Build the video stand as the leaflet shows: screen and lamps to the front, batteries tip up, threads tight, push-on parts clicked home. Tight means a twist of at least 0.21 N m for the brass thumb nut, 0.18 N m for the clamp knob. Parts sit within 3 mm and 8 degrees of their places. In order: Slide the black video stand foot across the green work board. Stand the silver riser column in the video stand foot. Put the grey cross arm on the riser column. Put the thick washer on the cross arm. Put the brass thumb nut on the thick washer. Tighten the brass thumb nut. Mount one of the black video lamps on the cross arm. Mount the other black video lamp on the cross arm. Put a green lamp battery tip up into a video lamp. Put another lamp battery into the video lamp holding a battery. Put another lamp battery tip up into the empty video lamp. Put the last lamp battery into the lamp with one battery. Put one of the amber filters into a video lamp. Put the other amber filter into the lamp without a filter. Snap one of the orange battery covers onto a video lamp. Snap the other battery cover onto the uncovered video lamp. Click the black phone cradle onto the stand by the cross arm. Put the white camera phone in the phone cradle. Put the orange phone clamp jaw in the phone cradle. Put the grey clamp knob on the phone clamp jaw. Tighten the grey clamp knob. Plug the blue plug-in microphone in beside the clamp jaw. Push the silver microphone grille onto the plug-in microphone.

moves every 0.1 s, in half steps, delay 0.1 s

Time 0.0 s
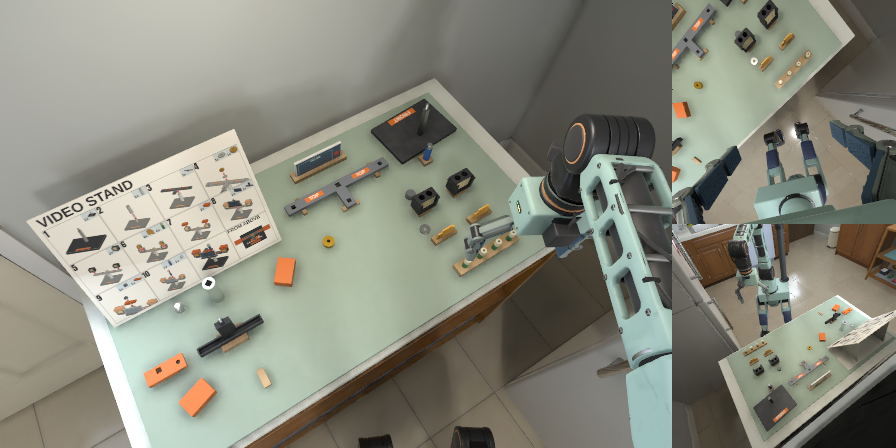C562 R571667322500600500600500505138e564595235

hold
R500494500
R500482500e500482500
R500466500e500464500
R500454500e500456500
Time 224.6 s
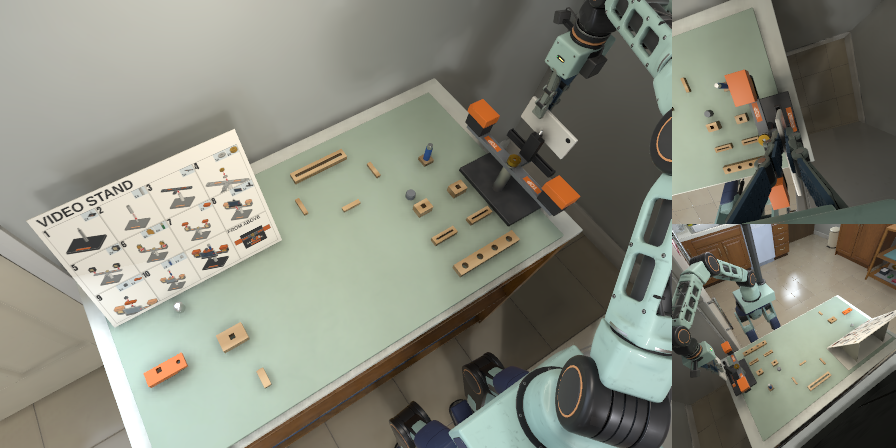C562 R612687418497600499586503551007e611606331

R500522500
hold
hold
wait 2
R495506497493498498500
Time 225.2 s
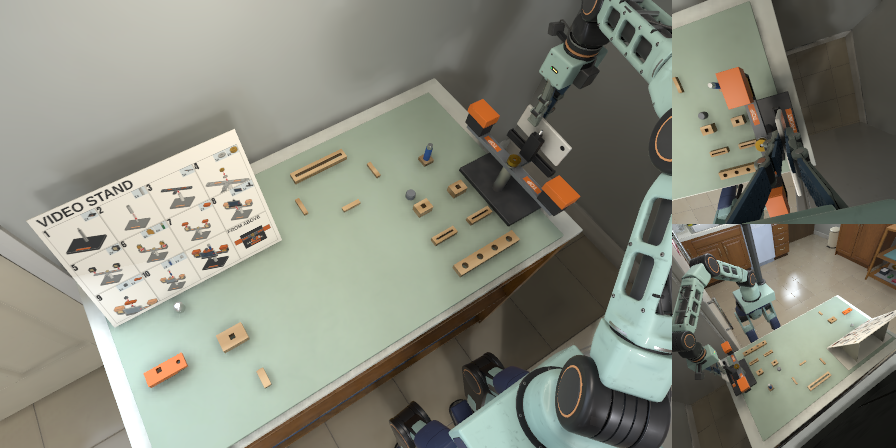C562 R612691418497600499586503550007e612607332

R490514495491496497500
R491518497493498498500
R495516497496498499500
R497514499
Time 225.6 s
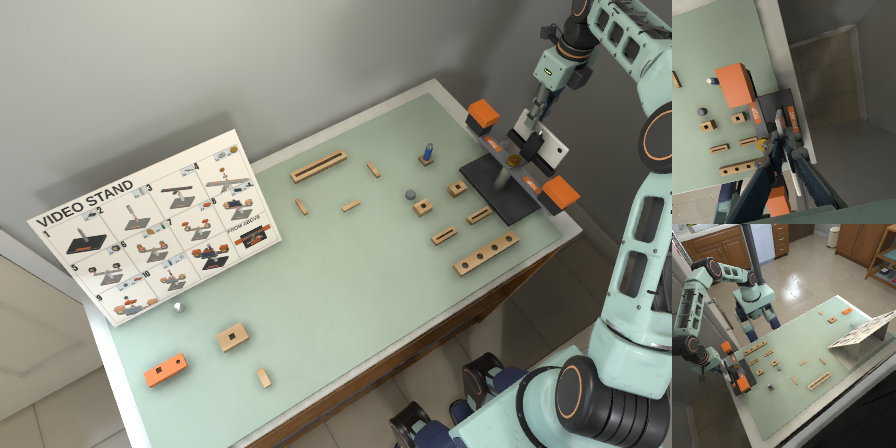C562 R610694418499600494586504552007e610610335

R498516501
R498522501
R498528501
R498530501
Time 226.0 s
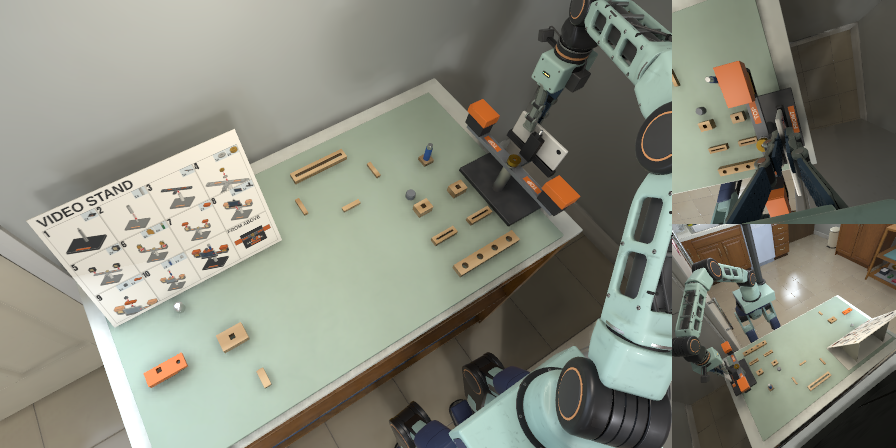C562 R610695417499600494585504552007e610611335

hold
hold
R498516501
R498500501
R500486500
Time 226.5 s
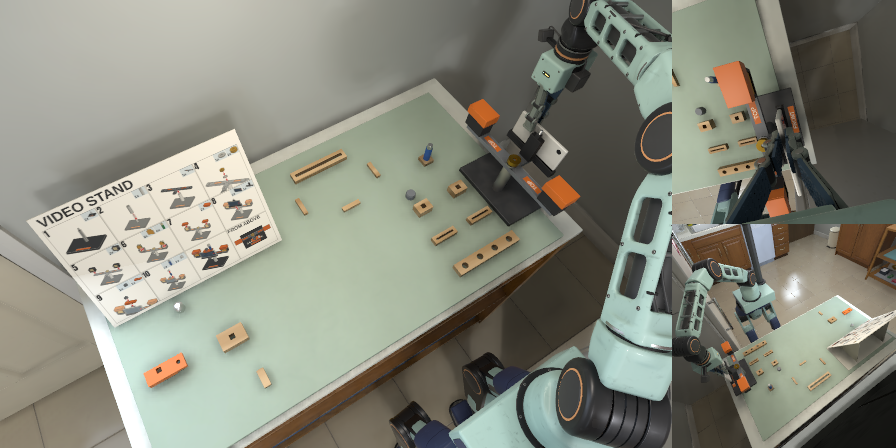C562 R610695417499600494585504552007e610611335

R500474500
R500476500
hold
hold
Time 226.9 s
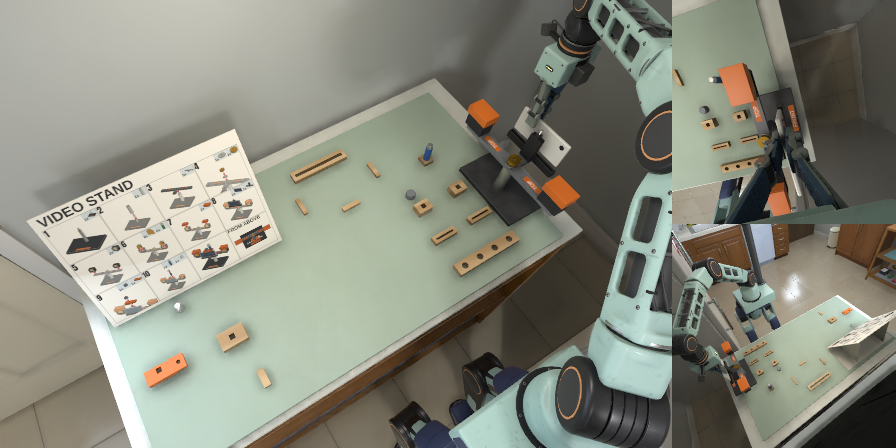C562 R610691418499600494585504552007e610610335

hold
hold
R500508500501502502500
R500516500501504502500
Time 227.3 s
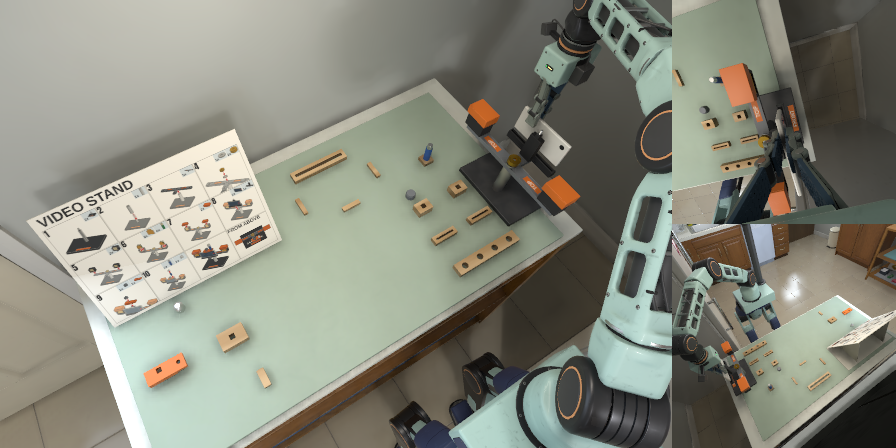C562 R610692418499600494585504552007e610610335

R501518497
R499516498
R499514498
R500516500
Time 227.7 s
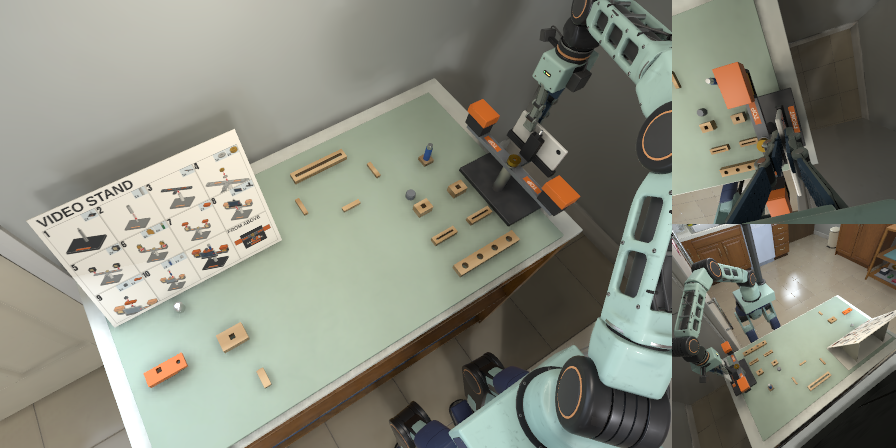C562 R611695417498600494586505551007e610610335

R500516500
R499514498
R499508498
hold
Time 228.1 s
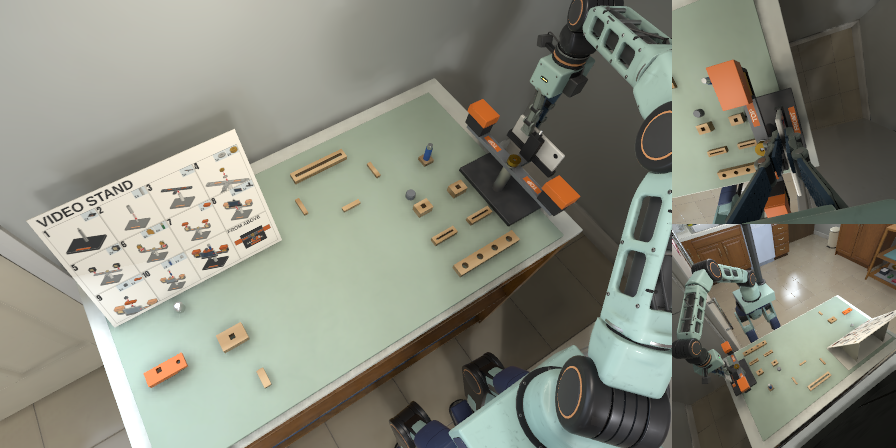C562 R610698417498600494586504551007e611611335

hold
R500504500501500502511
hold
hold
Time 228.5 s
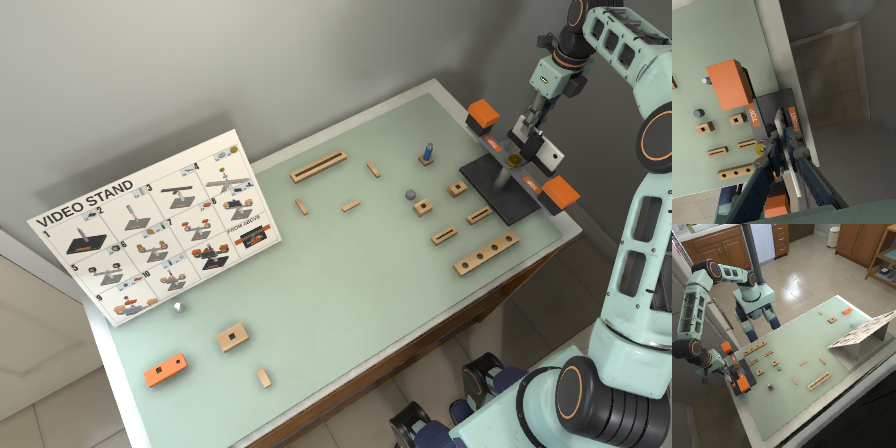C562 R610699417498600494586505551018e611611335

hold
hold
hold
R500484500
R497466499500502500500
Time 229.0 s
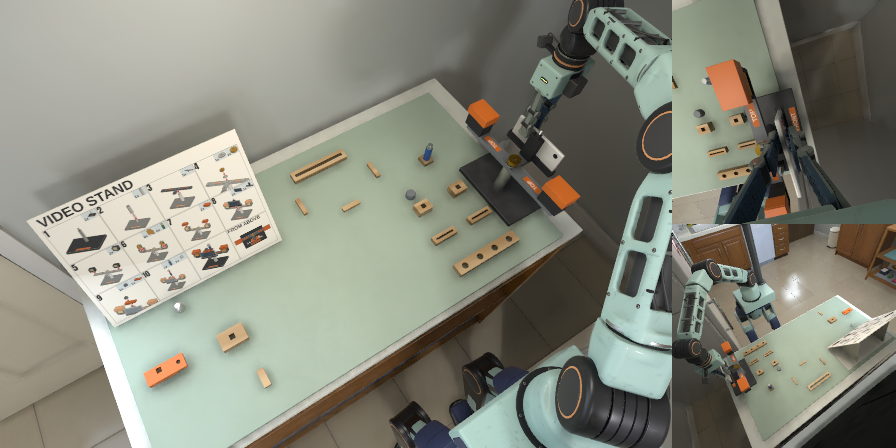C562 R610698417498600494586505551018e611611335

R486452494500504500500
R468448485498506501500
R436454470498512501500
R409470455498518501500
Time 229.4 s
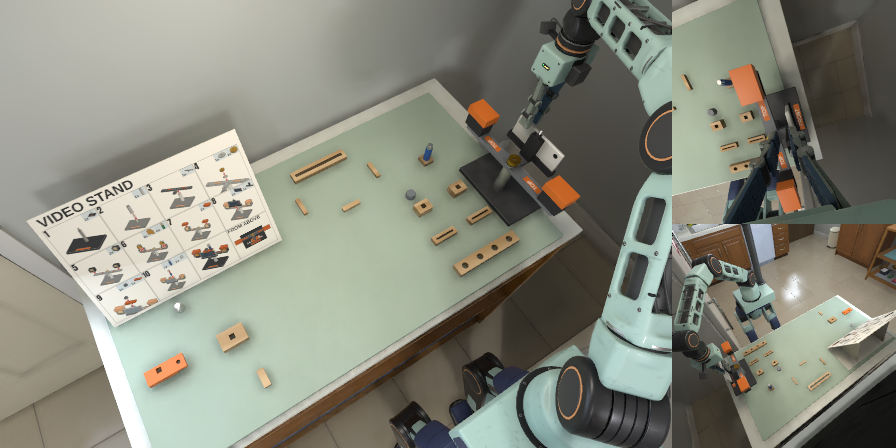C562 R606688415497600494588505547018e609607333

R394482447498522501500e466452458
R392490443498524501500e467460460
R392498443498522501500
R391500444497522503504
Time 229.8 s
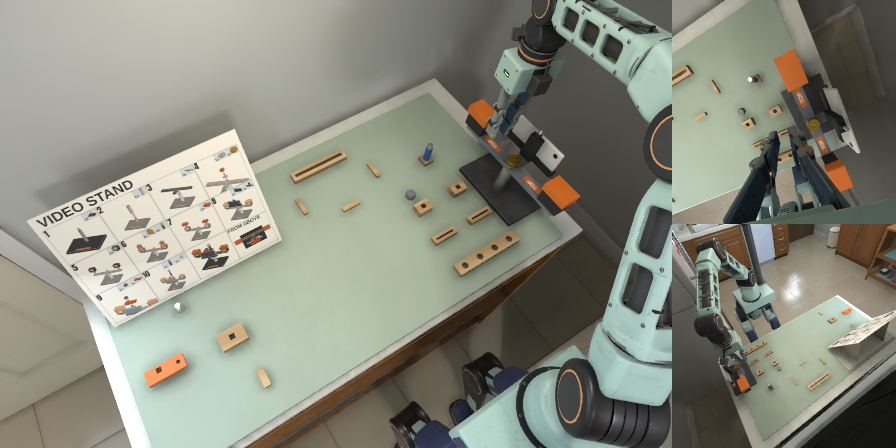C562 R583685403496600494595506532018e601597324

R395504445497522503500
R394506441496522501505
R394508441498522501500
R394508441499524503503
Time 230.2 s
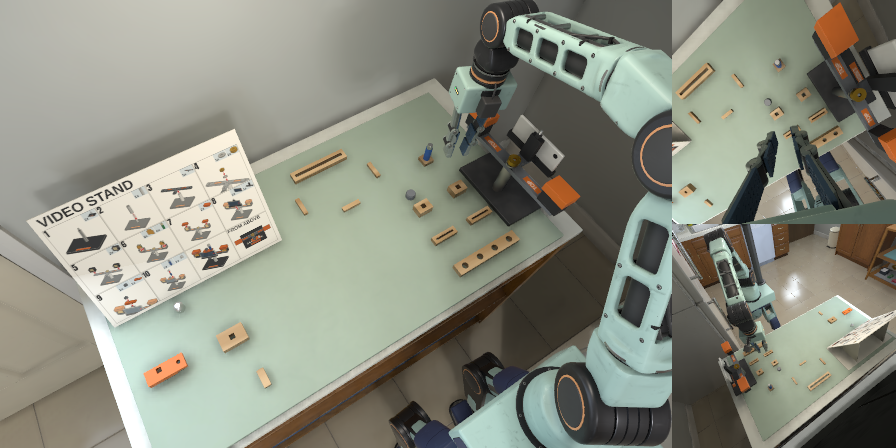C562 R559686390495600493599506515025e592591317

R396510440497524503500
R395512438496522501500
R395514438496522501500
R395514438497522503505
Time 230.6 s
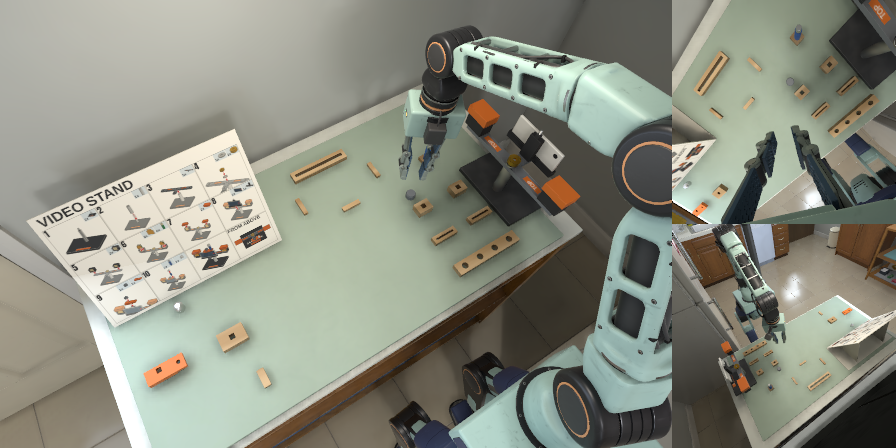C562 R532689375493599492600507495028e581588311

R399514437497522503500
R398516435496522501503e467502494
R396518436496522501500
R398518435496522501500
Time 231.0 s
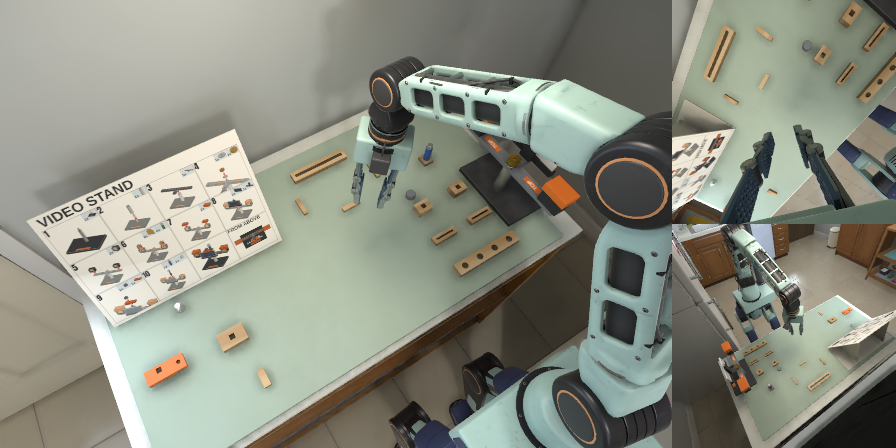C562 R513692363491599491598507480036e575588309

R400518435499522503500
R402520434499522503505
R402520434496522501500
R402520434496522501503
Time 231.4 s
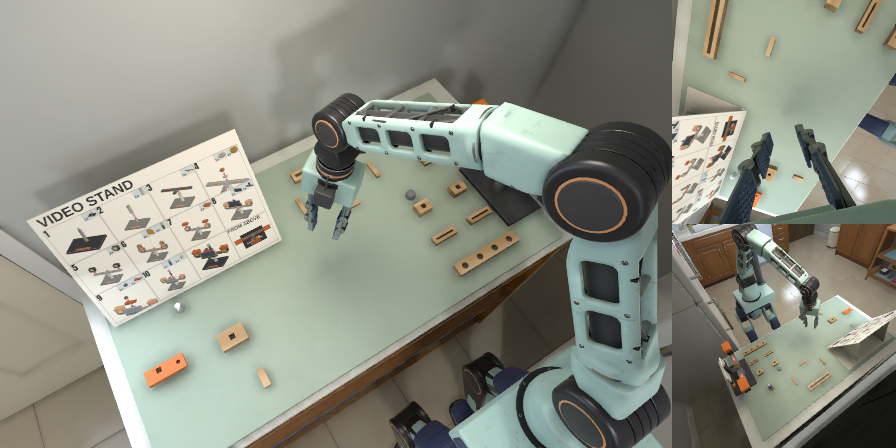C562 R488697347489599491592506462041e562592307

R399522431496522501500
R402522432497522503500
R401524430497522503500
R405526431496522501505
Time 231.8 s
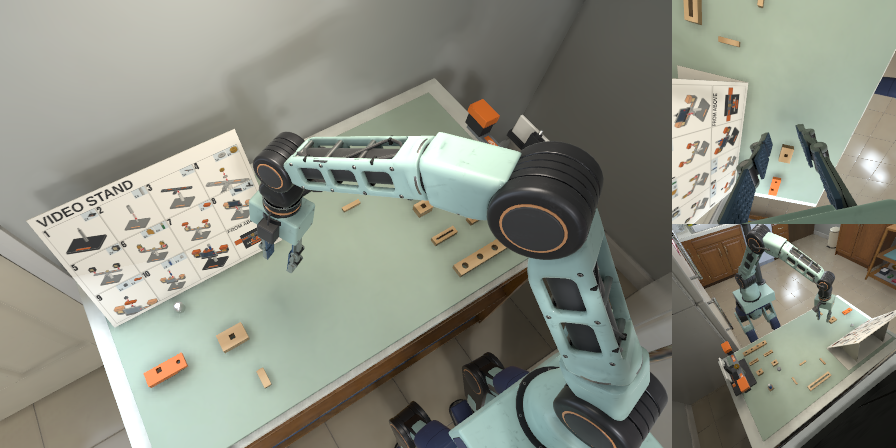C562 R469701333488599490585506448044e551596305

R405528429496522501500e441538485
R405528429497522503500
R407528430497522503500
R407532428496522501500
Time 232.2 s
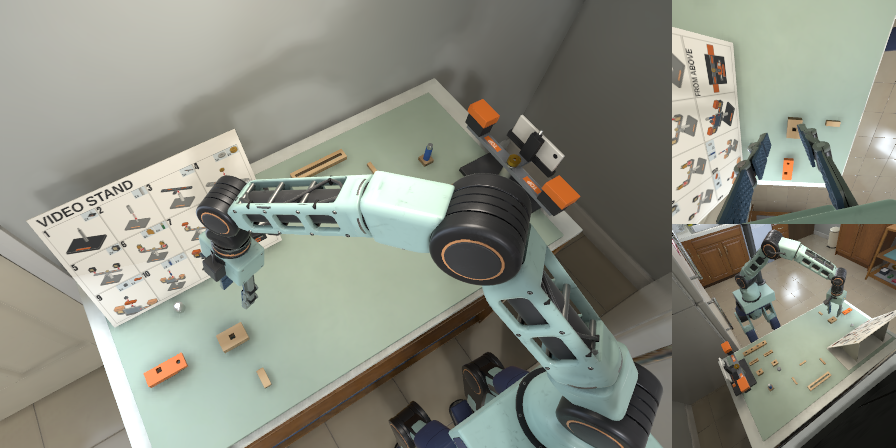C562 R448707317486598490575504434049e537604301

R409534428496520501500
R411536429497520503503
R410540427497522503500
R414546430496520501500
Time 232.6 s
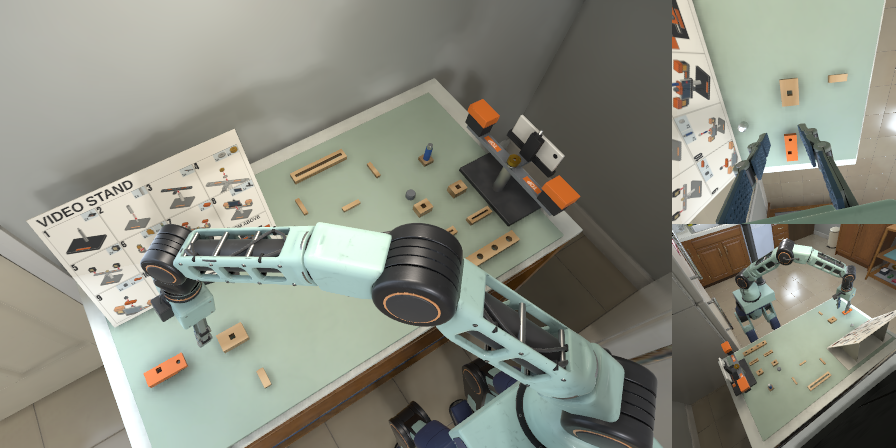C562 R428715301485598489564501423052e522618294

R422550436496518501500
R437552451497516503500
R459544469499510503500
R479534488501504502500
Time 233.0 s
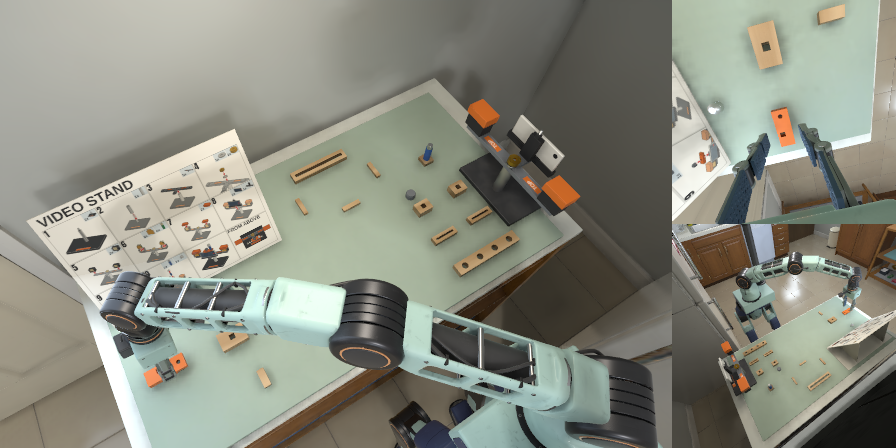C562 R412726288484598488553499415052e510638285

R491518497
R497506499
R500500500
hold
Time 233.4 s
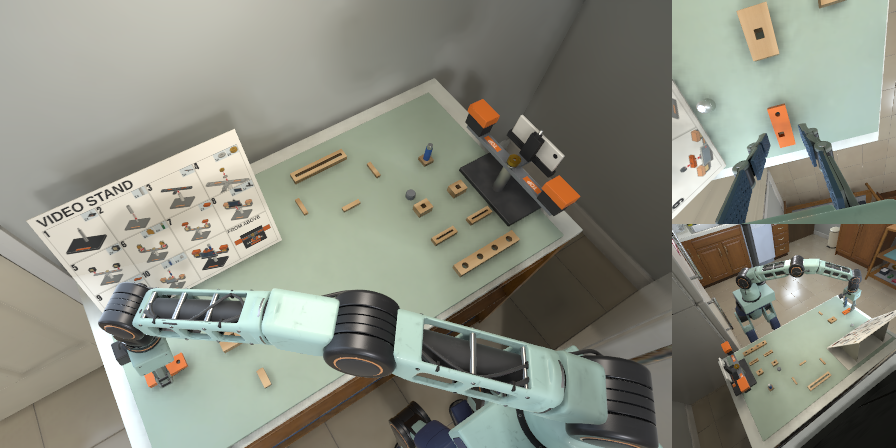C562 R411729287483598489552500415052e508643283

hold
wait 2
R499498503
hold
hold
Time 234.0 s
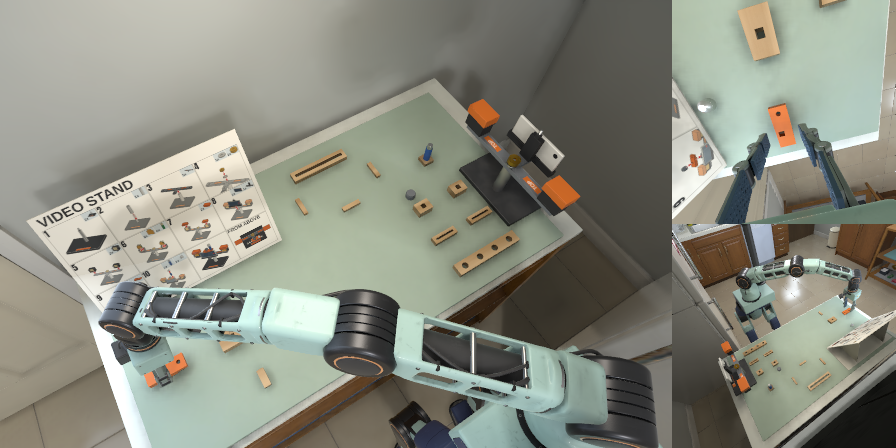C562 R410729288483598489552500415052e508643284

hold
R497516499
R495530497
R494534495
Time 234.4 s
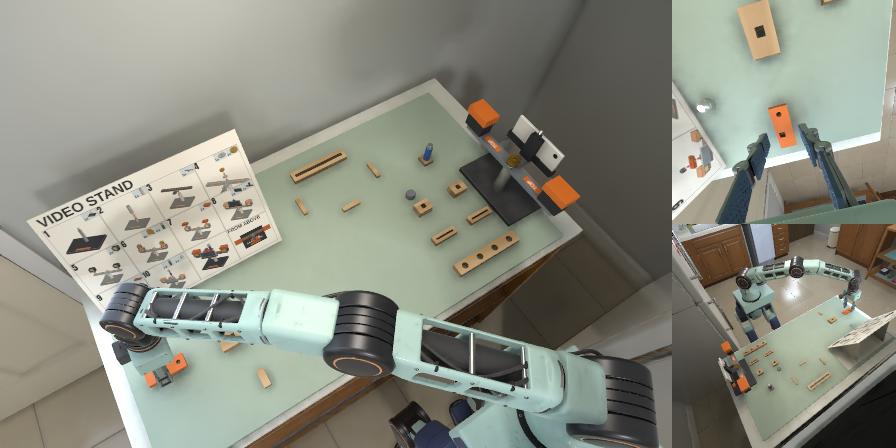C562 R410731288483598489553500415052e508644284

R494528495
R497518499
hold
hold
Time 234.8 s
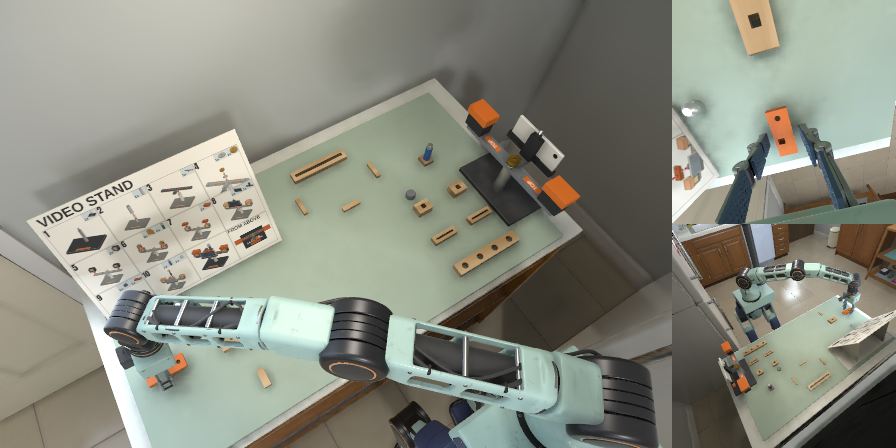C562 R409736287483598489553500415052e506649283

R500500500500502500460
R499500498500502500460
R499500498500500500460
R500500500500498500460
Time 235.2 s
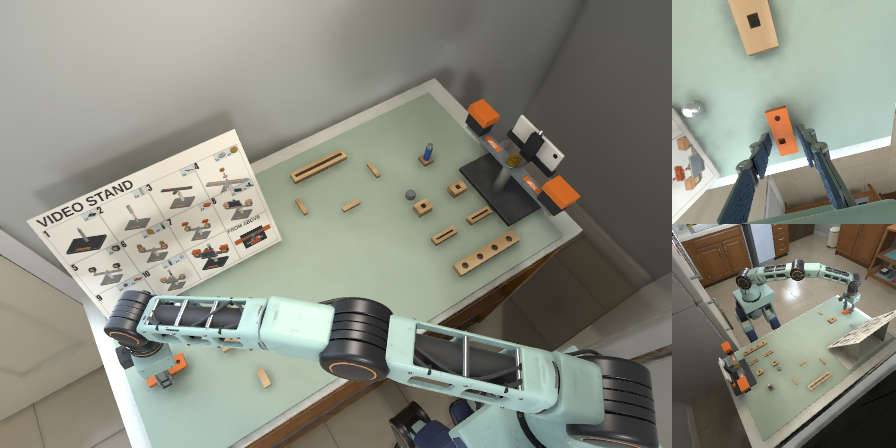C562 R409736287483598489552500414039e506649283

R500500500500500500467
hold
hold
hold
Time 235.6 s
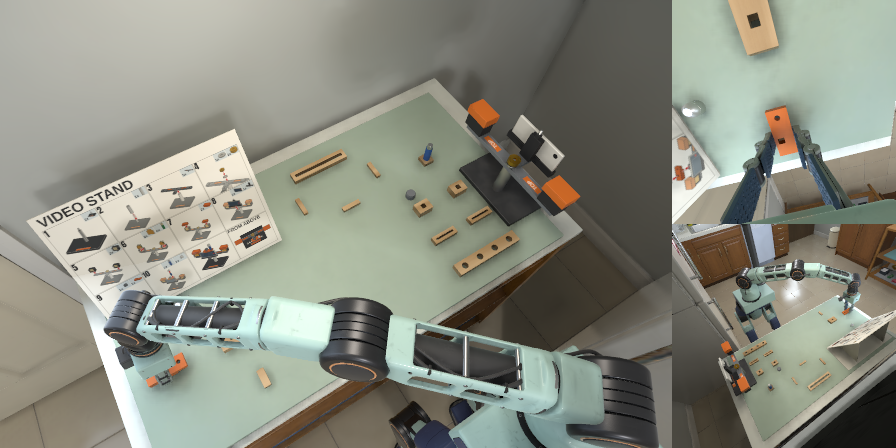C562 R409736287483598489552500414031e506649283

R501484502
R506464505500498500500
R529444518500494500500
R556436533500488500500
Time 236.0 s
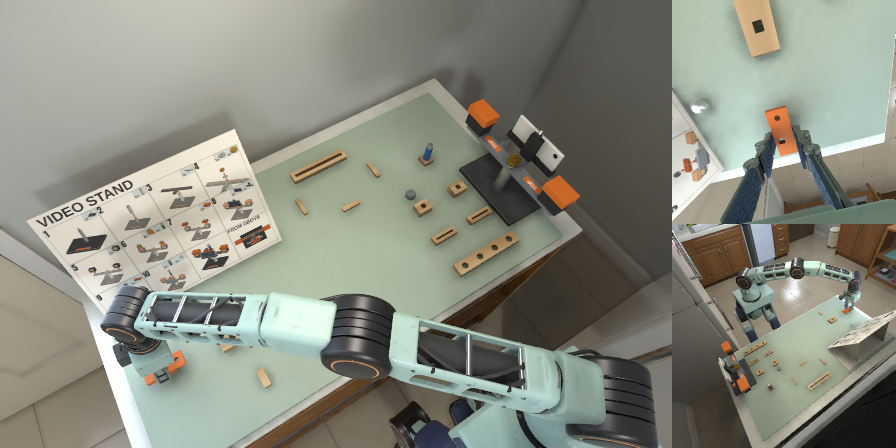C562 R410731288483598489553500415031e507646283

R577434547501482497500e557388543
R593442557501480497500
R601448561501478496500
R604452564501478496500
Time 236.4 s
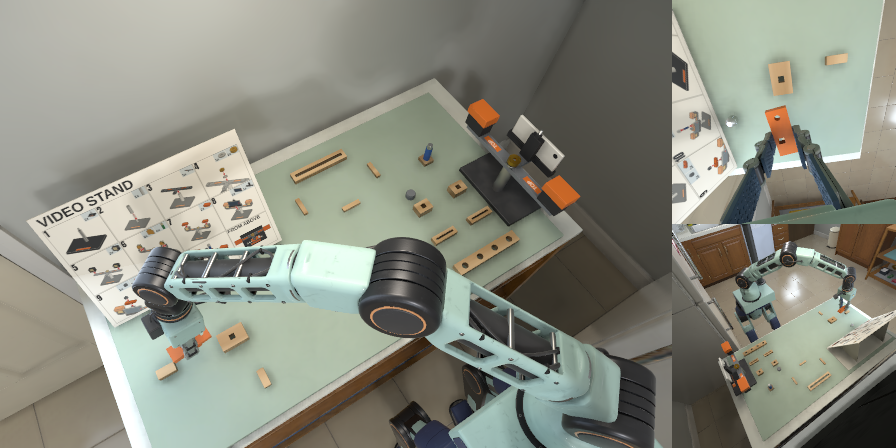C562 R428718299484598488564501423031e519622291

R603456562503476495500
R604460564503476495500
R603462562501478496500
R603464562501478496500
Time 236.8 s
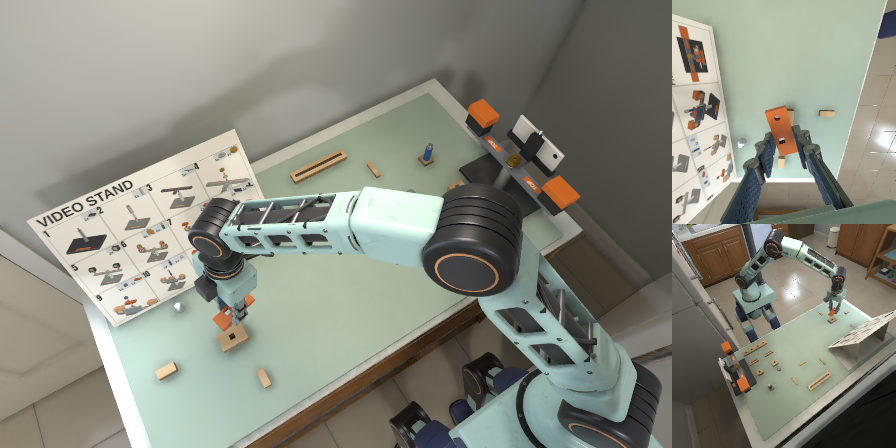C562 R451708312487598488576502435031e535605298

R604464566501476497500
R604466566499476498500
R604468566499476496500
R603470562501478496500e563474514
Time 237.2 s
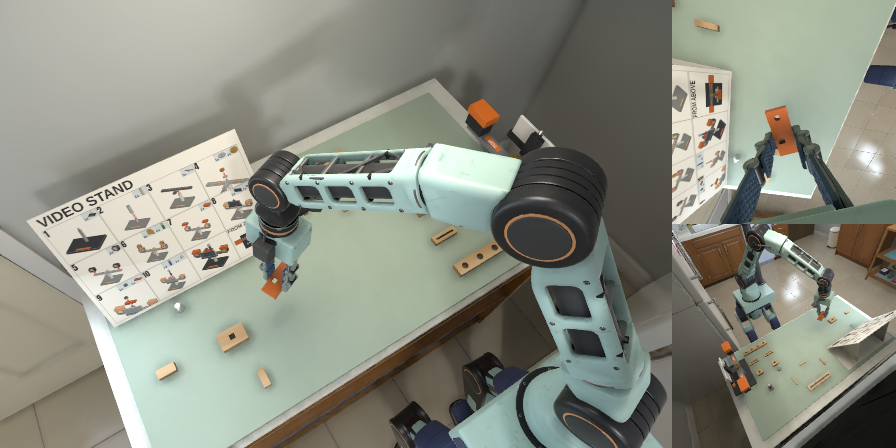C562 R476700328490598486587502451031e555593303

R606470566501476496500
R604470566499476498500
R607470567499476498500
R604472564499478498500
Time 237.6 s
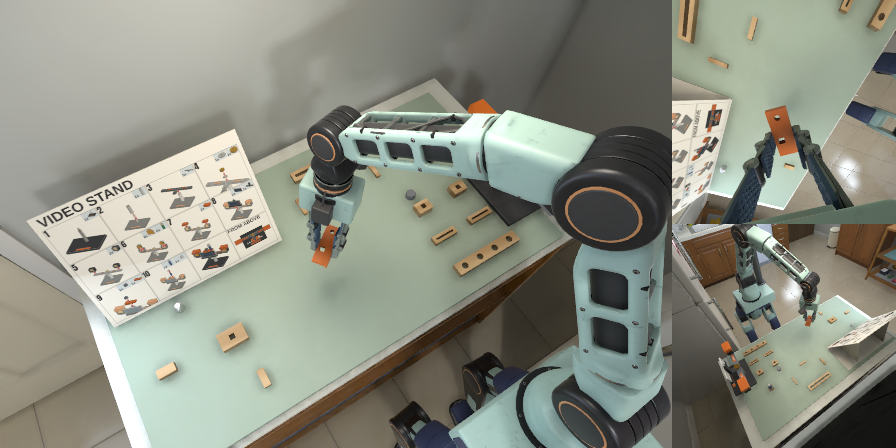C562 R497694341493599485594502465031e565589304

R606474566501476497500
R606476566501476497500
R608476565499476496500
R604476564499478496500
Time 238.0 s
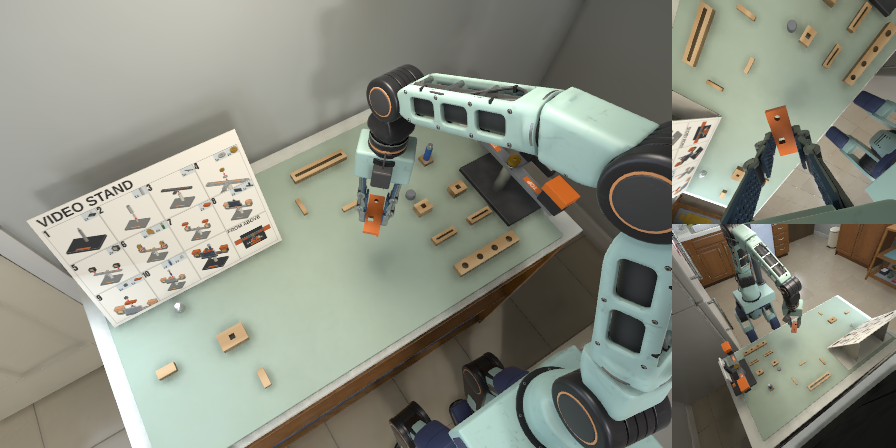C562 R520688355496599485599502483031e576586304

R604478564499478498500
R609476567499476498500
R609480567499476498500
R607480567499476498500e536512529
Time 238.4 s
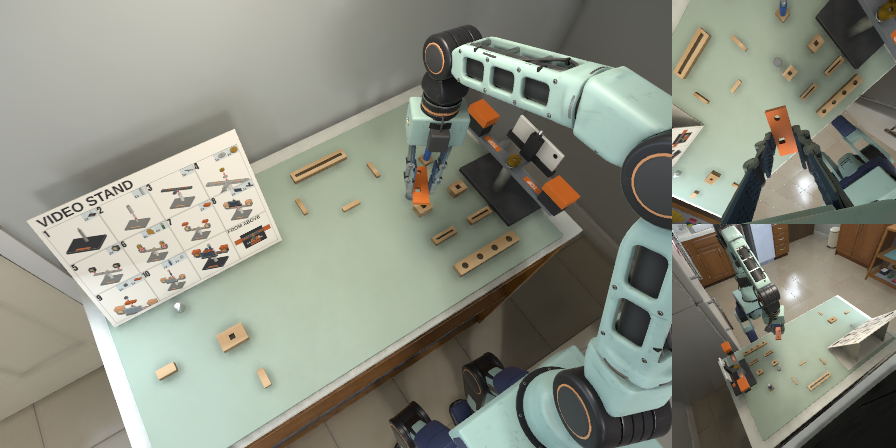C562 R544683369499599484600501501031e583586307

R606482564499478498500
R606484564497478499500
R606486566497476499500
R606488566499476498500
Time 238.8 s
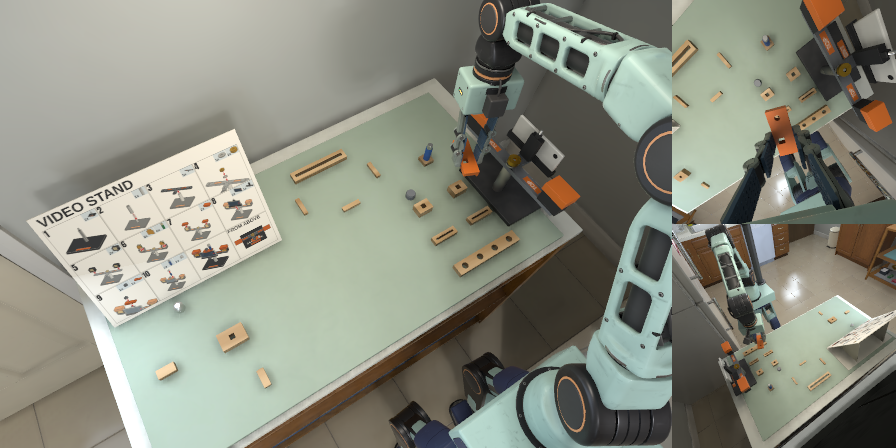C562 R567679384502598482598501518031e590589314

R608490565500476500500
R609492567498476501500
R609498567497476499500
R606504566499478498500
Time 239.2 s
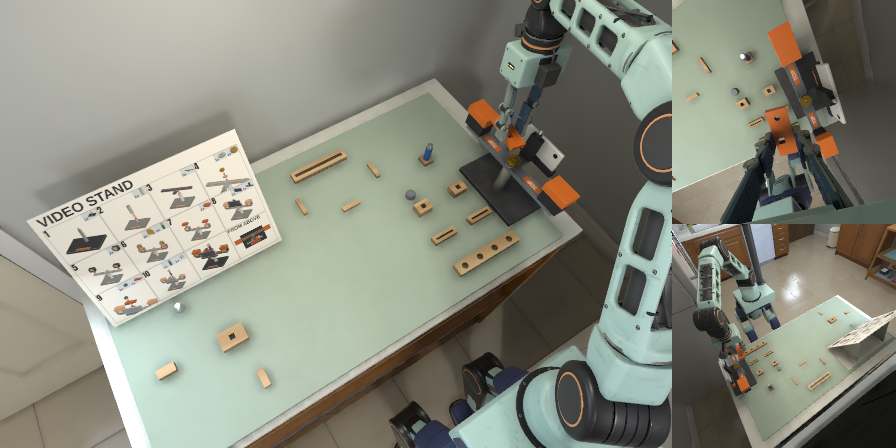C562 R591677398505598481593502536031e597596323

R597514558499480498500
R585524551497482499500
R552532534499488498500
R522534516502494499500
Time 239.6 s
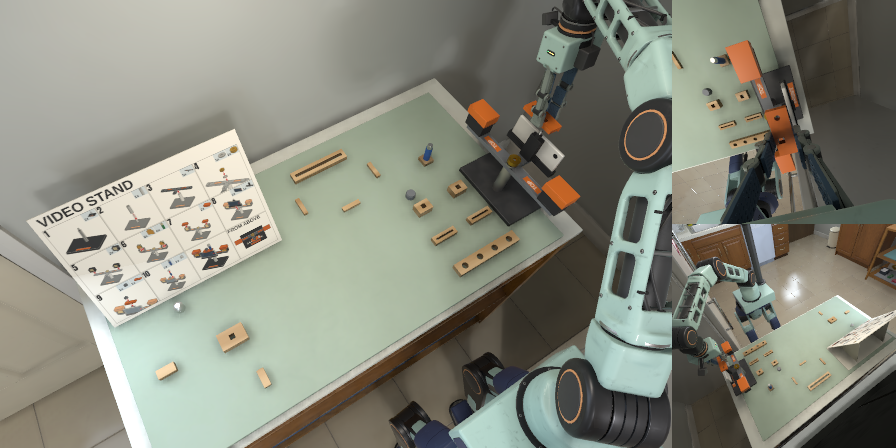C562 R611680410508598480587503549031e604609335

R505518503
hold
R500500500500500500500
hold
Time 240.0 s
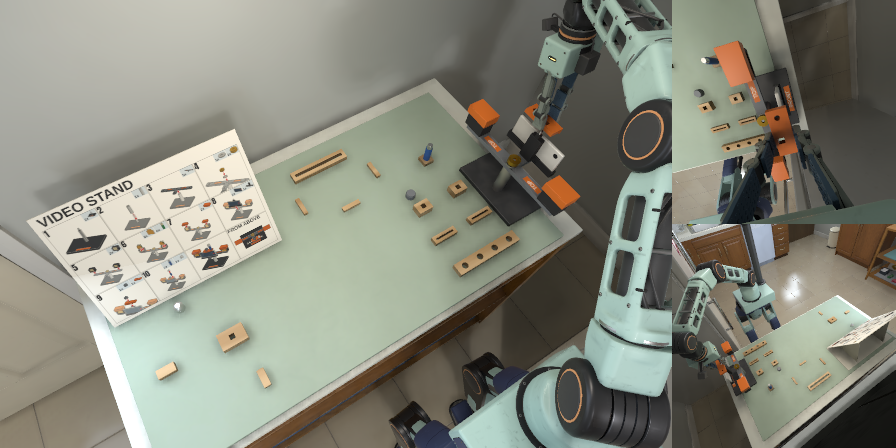C562 R612684411508598481586502551031e605612337

hold
hold
R500510500
R499520498
R499524498498500501500
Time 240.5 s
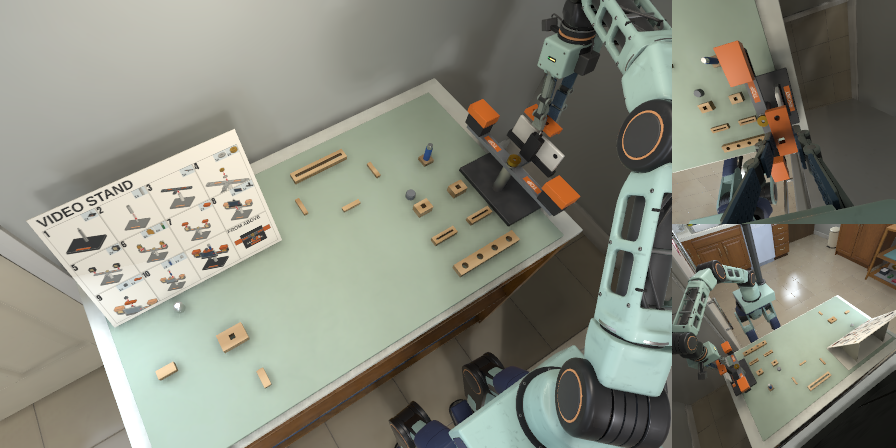C562 R612686411508598481586503551031e606612337

R499522498
R500520500
R500516500
R500516500
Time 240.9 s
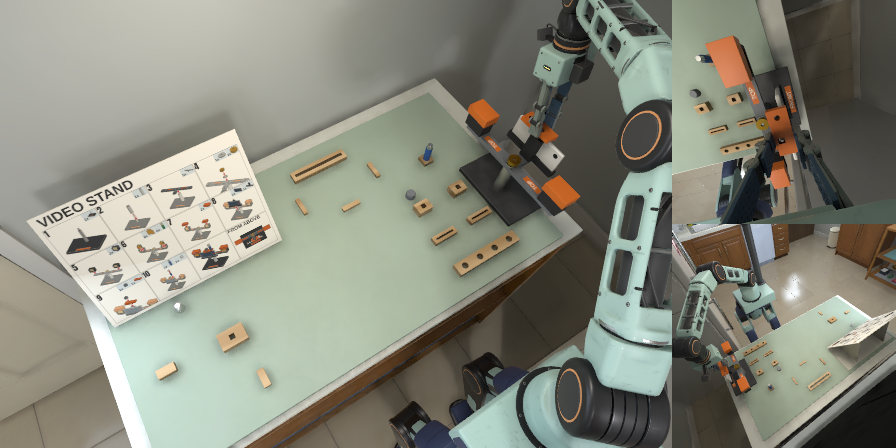C562 R612690411508598480586503551031e606613338

R500516500
R500510500
hold
hold
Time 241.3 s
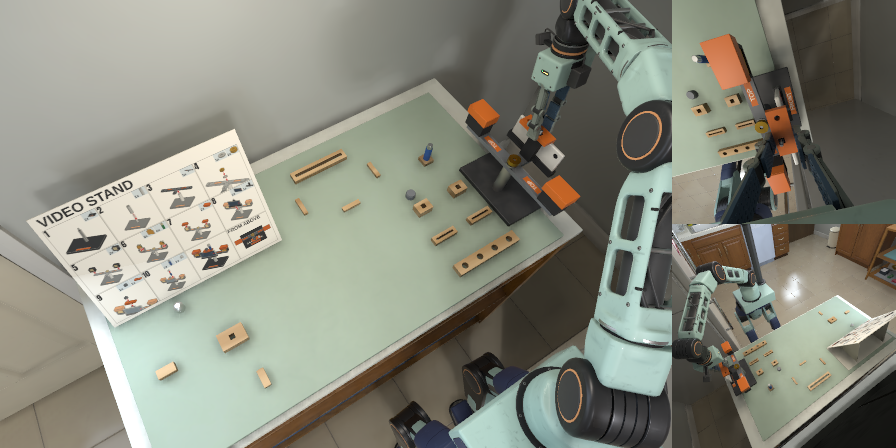C562 R612692411508598481586503551031e606613337

R500504500499500498511
hold
hold
hold
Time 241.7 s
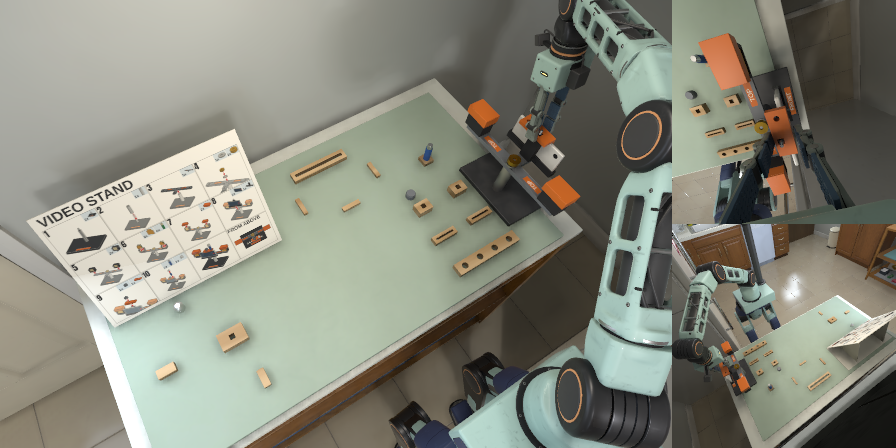C562 R612693411509598481586502551042e606612337

hold
hold
R500484500
R496468499
R475452495501500502500
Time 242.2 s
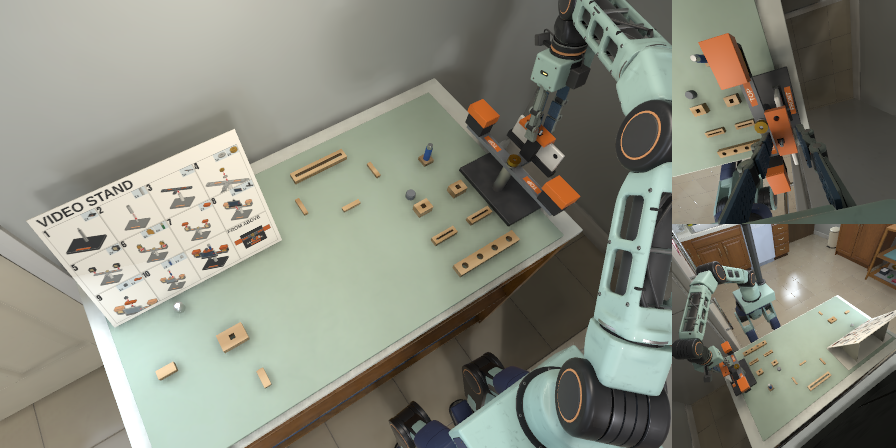C562 R612692411509598480586503551042e606612337

R451452490503498503500
R420482485508498504500e480460470
R399522479509500503500e477462472
R393548479508500504500
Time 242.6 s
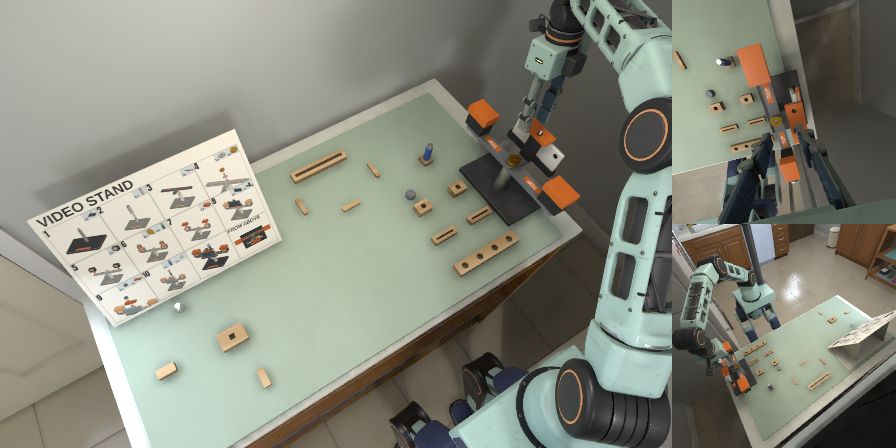C562 R602684409507598484586503551042e602607333

R398558481508500504503
R400568483508498506500
R406570481508498506500
R409576482508500504500
